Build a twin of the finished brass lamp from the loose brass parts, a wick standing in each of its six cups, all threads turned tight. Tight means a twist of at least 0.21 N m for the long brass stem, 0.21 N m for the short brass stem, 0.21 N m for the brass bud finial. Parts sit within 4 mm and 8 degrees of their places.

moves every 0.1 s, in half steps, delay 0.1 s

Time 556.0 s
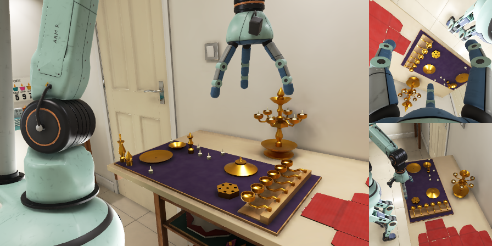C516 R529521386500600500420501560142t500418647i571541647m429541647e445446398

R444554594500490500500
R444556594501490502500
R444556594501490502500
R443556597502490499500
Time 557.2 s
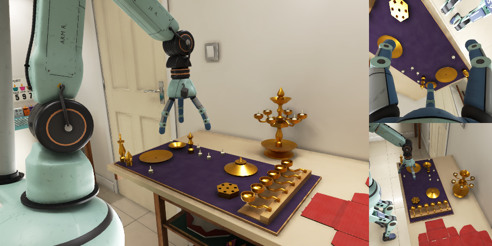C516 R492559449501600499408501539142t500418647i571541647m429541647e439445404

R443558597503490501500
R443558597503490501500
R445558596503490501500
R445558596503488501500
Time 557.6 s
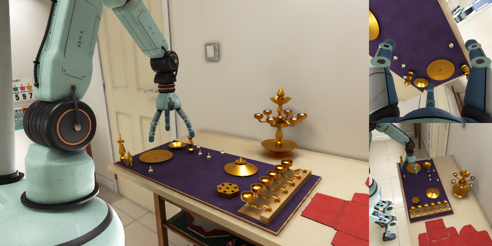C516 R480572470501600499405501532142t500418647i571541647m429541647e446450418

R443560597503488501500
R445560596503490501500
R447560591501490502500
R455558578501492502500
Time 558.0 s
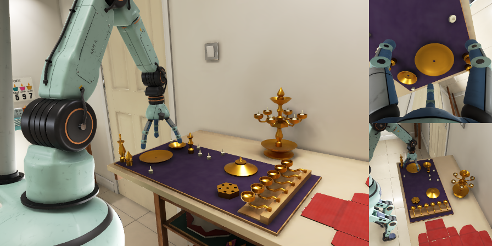C516 R468585491501600499403501524142t500418647i571541647m429541647e448459436

R471556551503496501500
R489548523
R499528507
R501510502
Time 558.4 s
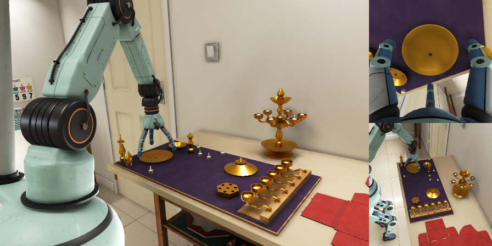C516 R464594498501600499402501522142t500418647i571541647m429541647e448466445

hold
hold
hold
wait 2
R502516499
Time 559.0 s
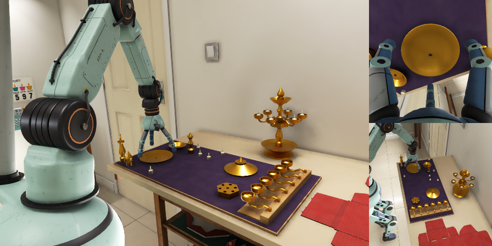C516 R464594498500600500402501522142t500418647i571541647m429541647e448466445

R502532499
R503534501
R500528500
R500516500
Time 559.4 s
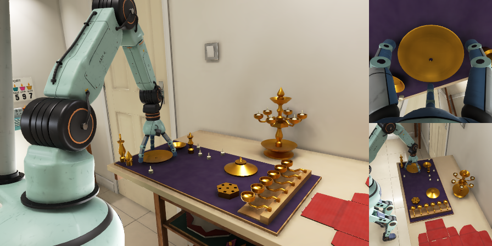C516 R464601498500600500402500522142t500418647i571541647m429541647e450470448

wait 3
Rt500505500i496498500m504498500
hold
Rt500504500i496498500m504498500
Rt500503500i501501500m499500500
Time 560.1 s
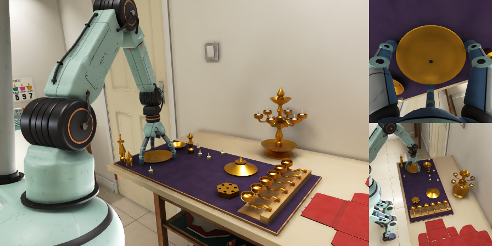C516 R464602498500600500402501522140t500423647i568539646m432539646e450470449

Rt500503500
Rt500505502i490494503m510495503
Rt500519504i471483505m529484505
Rt500533503i455474501m545474501
Rt500537502i450472499m549472499
Ri450474499
hold
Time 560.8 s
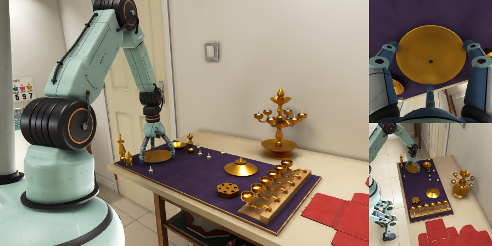C516 R464602498501600500402501522135t500426648i567537647m434537647e450470449

R500500500501500502500
Rt500535502i451474499m548473499
Rt500534502i453475500m547474500
Rt500532502i454475500m546475500
R502486499i455476500m545476500
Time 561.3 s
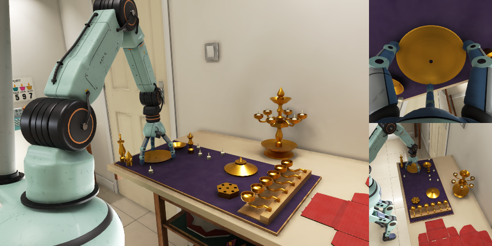C516 R464602498500600500402500522135t500426648i567538647m434537647e450470449

R504460498i455476501m544476501
R523440492500496500500t500531502i456477501
R553428482500492500500
R579426475500488500500
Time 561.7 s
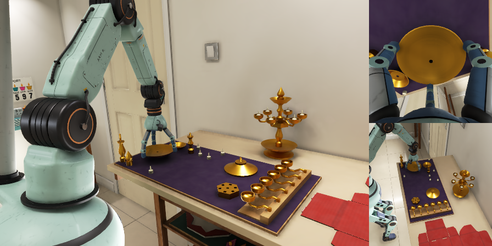C516 R470590496500600500402500519135t500426648i567538647m433537647e450464441

R590430471500486500500
R596442469500484500500
R603456465500484500500
R607476464500484500500
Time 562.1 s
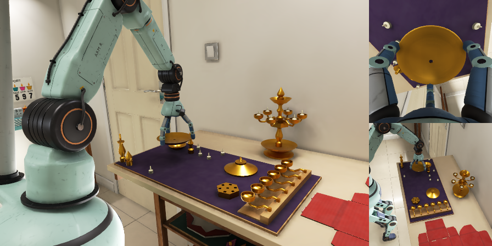C516 R491578489500600500400500507135t500426648i566538647m433537647e455460433

R613498463499484498500
R612514461499486498500
R612520461499486498500
R607520464499486498500
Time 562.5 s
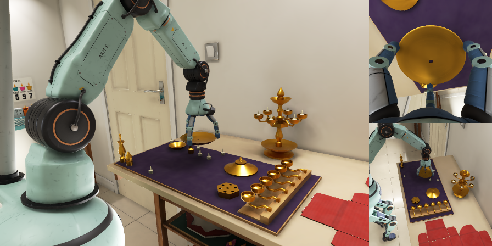C516 R515579480499600500400499495135t500426648i566538647m433537647e466465432

R599520465499486498500
R578522473499488498500
R552524483
R525520493501498497500
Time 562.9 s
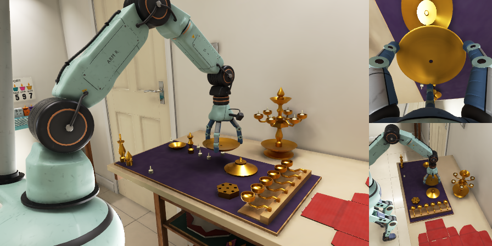C516 R533585474499600500401499487135t500426648i566538647m433537647e477472432

R509508496
hold
hold
hold
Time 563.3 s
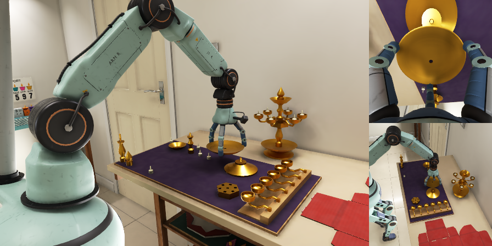C516 R534586474500600500401500487135t500426648i566538647m433537647e477473432

Rt500530502m544477501
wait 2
R511498486
R523500469
R530500460499500498500
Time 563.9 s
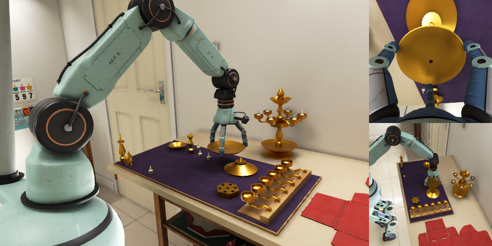C516 R536586471500600500401500487135t500426648i566538647m433537647e479473431

R531498457
R531498457
R530500460499500498500
R523506469
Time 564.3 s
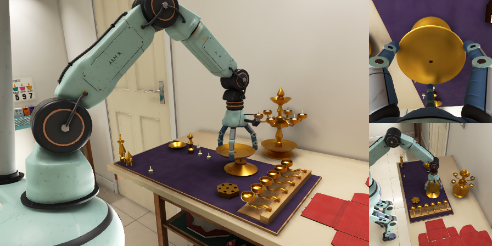C516 R543586461502600500401501487135t500426648i566538647m433537647e482473427

R515510480
R507506490
hold
hold
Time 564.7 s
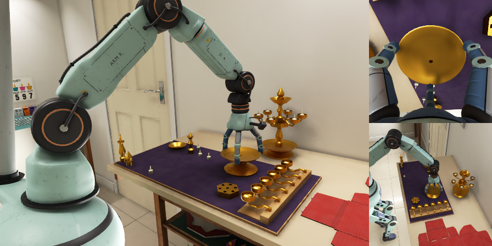C516 R545588459502600499401502487135t500426648i566538647m433537647e483474426

R500498500
hold
R500500500
R500502500
R500506500
R500506500
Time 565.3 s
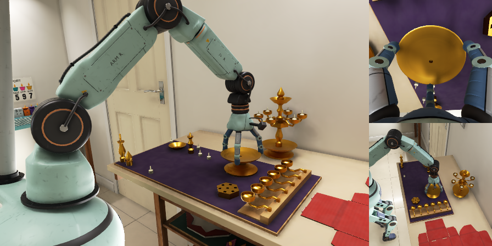C516 R545589458502600499401502487135t500426648i566538647m433537647e483474427

R498506501
R497506499
R499506498
R500506500
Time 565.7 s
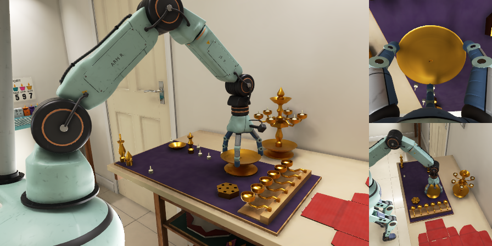C516 R545591458502600499401502487135t500426648i566538647m433537647e484475427

R500506500
R500508500
R500506500
R500502500
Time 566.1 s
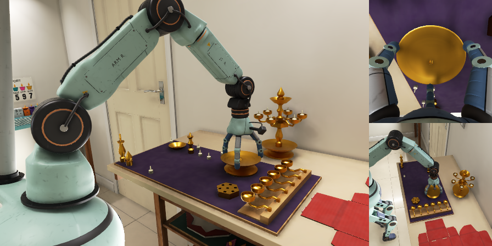C516 R545593458502600499401502487135t500426648i566538647m433537647e485476428

hold
Rt500529502i457476501
hold
R500502500t500522503i467482504m534483504
R500502500500502500500t500507502i489494503m511494503
Rt500499500i501501500m499500500
Rt500497500i502502500m497501500
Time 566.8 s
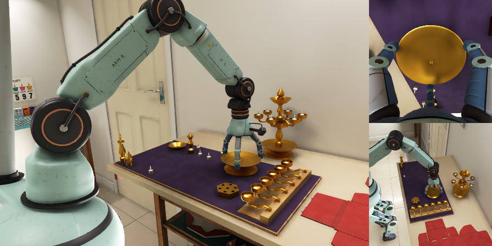C516 R545593458502600500401502487137t500424648i567538647m433537647e485476428

R500500500t500496500i502502500m497501500
Rm499501501
R500496500t500497500
R500486500m500501500
R500478500t500499499i501501500
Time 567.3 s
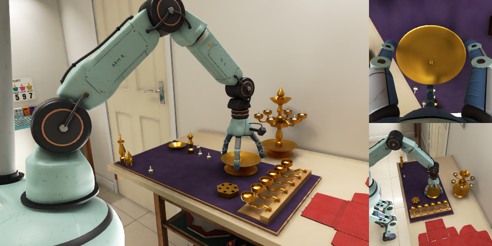C516 R545592458502600499401502487142t500419647i570540647m430539647e484476427

R500484500m499501499
hold
Rt500499500
Rm500501500
R498496501t500505500i495497500m506498500
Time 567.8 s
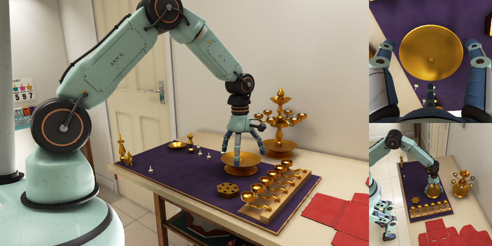C516 R545590458502600499401502487142t500418647i571541647m429540647e484475427

R496472502t500512500i489494500m511495500
R486450504t500512500m510494500
R449454515t500509500i491495500m509495500
R410470529t500506500i491495500m509494500
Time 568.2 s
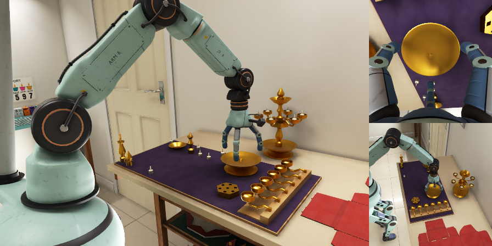C516 R543583459502600500401502488124t500430647i561535647m440535647e478469426

R389478536t500505500i490495500m510494500
R383480537t500505500i491495500m509495500
R382480535t500507500i491495500m508495500
R383482537t500508500i496498500m504498500
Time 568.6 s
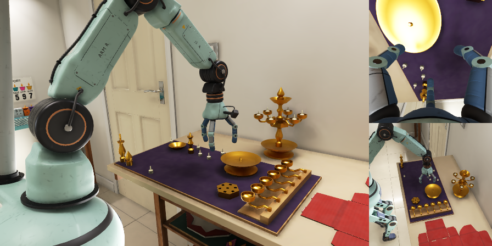C516 R518578467503600500401503488102t500437647i550529647m451528647e463460425

R381482538t500508500i496498500m504498500
R381482538t500499500i499499500m501499500
R384482536500498504500t500505500i487492499m513493499
R383482537t500502500i499499500m501500500
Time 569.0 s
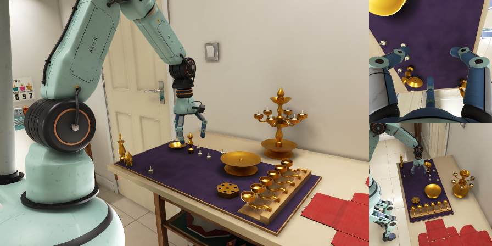C516 R492574475503600500401503487091t500443647i545526647m455526647e451454423

R381482538t500505500
R383482537i505503500m495503500
R383482539
R383484539
